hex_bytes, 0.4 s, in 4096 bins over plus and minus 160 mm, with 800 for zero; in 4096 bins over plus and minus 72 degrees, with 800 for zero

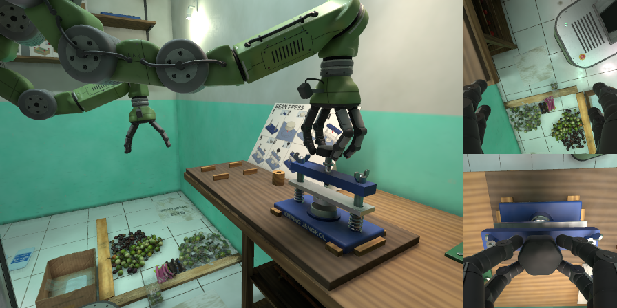R 208 116 511, 1 100 0, -48 1 88, 40, tips 19 -28 146, 18 28 146, -18 29 146, -18 -29 146. L -313 191 913, 13 99 -9, -97 11 -20, 126, tips 18 74 147, 18 -74 147, -18 -74 147, -18 74 147. Base. Camera 304, 0 23 97, 100 0 0

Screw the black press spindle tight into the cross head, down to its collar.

6D08E67E37FE8048019C87F37EA8018008038018007FA8018008008008038057FD800800800000800800800800800800800800800800800800800800800
